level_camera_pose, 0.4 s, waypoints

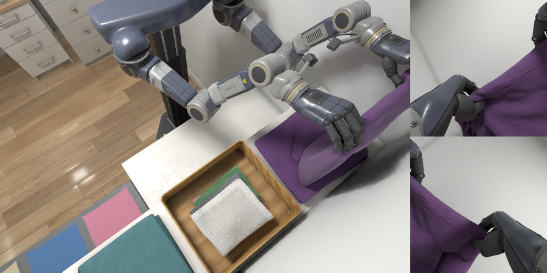R 311 508 197, 54 55 -64, 37 -84 -40, 4, tips 15 42 122, 22 62 126, 4 60 125, -13 57 122, -28 57 110. L 484 509 321, 42 56 -72, -27 83 49, 2, tips 19 -43 122, 22 -61 126, 4 -59 125, -13 -55 122, -28 -56 109. Base. Camera 1286, 0 93 37, 100 0 0
R578627299554555436537416460004t500500500i500500500m500500500r500500500l500500500 L621627330542556428473583549002t500500500i500500500m500500500r500500500l500500500 B500500500

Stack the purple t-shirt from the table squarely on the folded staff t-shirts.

R582635292554556437538417459000t503516493i498487495m500493497r500498499 L626635324542556429473583549000t499482492i499516494m500506497r500501500
